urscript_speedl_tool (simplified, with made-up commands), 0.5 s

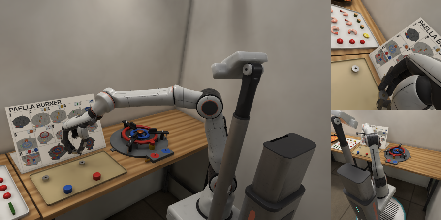R -329 647 971, -1 100 0, -98 -1 18, 16, tips 21 48 176, 33 86 178, 8 86 177, -14 60 80, -31 59 72. Base. Camera 760, 5 39 92, 99 -12 0

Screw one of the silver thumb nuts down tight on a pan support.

speedl(in_tool([-0.219, -0.046, -0.012, 0.00, -0.01, 0.38]), a=5)
rq_move(251)
set_thumb([0.000, 0.000, 0.000])
set_index([0.000, 0.000, 0.000])
set_middle([0.000, 0.000, 0.000])
set_ring([0.000, 0.000, 0.000])
set_little([0.000, 0.000, 0.000])
set_base([0.000, 0.000, 0.000])
